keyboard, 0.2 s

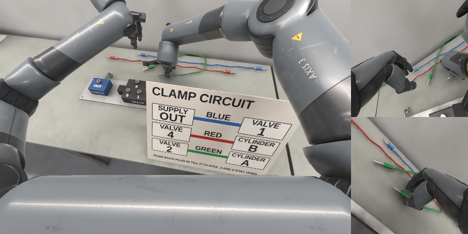R -36 540 547, 4 100 2, 2 -2 100, 27, tips 17 25 124, 25 69 125, 6 69 125, -13 40 66. L -161 373 553, -4 100 3, -10 3 -100, 29, tips 16 -24 124, 26 -69 125, 6 -69 125, -13 -40 67. Base. Head 0 62. Camera 559, 0 88 47, 100 0 0

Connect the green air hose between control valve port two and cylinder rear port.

R> z2 thumb 1 1 0 index -1 -1 -1 L> x1
